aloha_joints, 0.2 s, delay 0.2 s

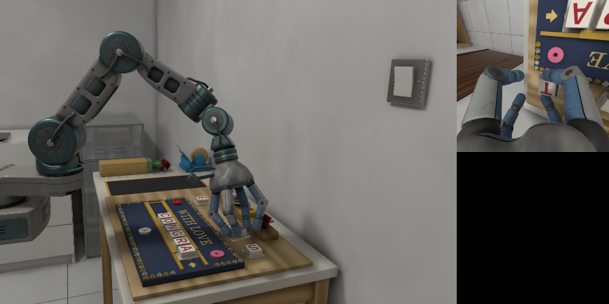R joints 18 -3 30 103 25 32 -82, 619 -285 105, 11 -41 -91, 64 72 -24, 54, tips 0 -36 158, 37 0 158, 0 37 158, -35 0 157. Torso joints 562. Camera 271 -1071 484, 35 91 -22, 93 -36 3
[0.310, -0.058, 0.517, 1.792, 0.444, 0.556, -1.432, 0.34, 0.000, -0.036, 0.158, 0.037, 0.000, 0.158, 0.000, 0.037, 0.158, -0.035, 0.000, 0.157, 0.562]

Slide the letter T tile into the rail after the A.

[0.386, -0.002, 0.284, 2.194, 0.379, 0.380, -1.348, 0.32, 0.000, -0.036, 0.157, 0.034, 0.000, 0.157, 0.000, 0.034, 0.157, -0.035, 0.000, 0.157, 0.561]
